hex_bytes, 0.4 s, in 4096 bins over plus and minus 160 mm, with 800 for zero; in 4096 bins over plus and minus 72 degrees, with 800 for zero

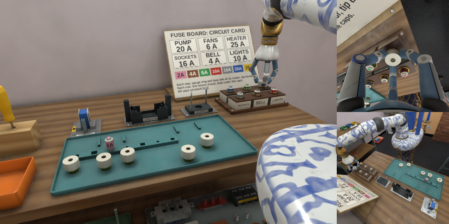R 383 295 895, -1 100 -1, 71 0 -70, 32, tips 0 -24 146, 21 13 146, -20 12 146. Base. Camera 371, -2 43 90, 100 4 0

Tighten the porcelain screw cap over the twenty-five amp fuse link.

8008078058068009A9BE080077C81D89F85182D76C85783B800800800
